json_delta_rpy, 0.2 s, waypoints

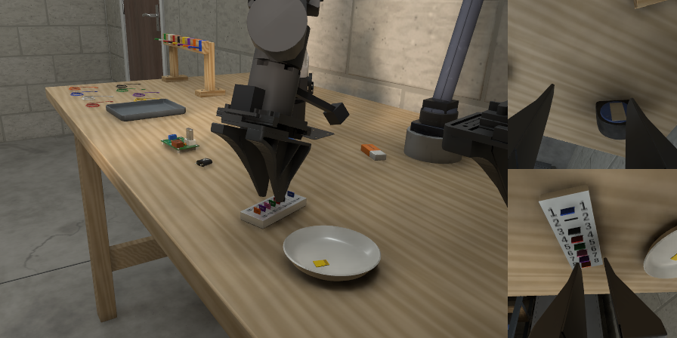R 405 -9 40, 33 7 -94, -13 99 3, 24. L 398 293 116, -4 -2 -100, 5 100 -2, 75. Camera 772 351 260, -64 -69 -35, -74 68 2

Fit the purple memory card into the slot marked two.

{"right": {"position": {"x": 1.7, "y": -0.2, "z": -3.6}, "rotation": {"roll": 0.2, "pitch": -0.4, "yaw": 0.2}}, "left": {"position": {"x": 0.0, "y": -0.1, "z": 0.0}}}
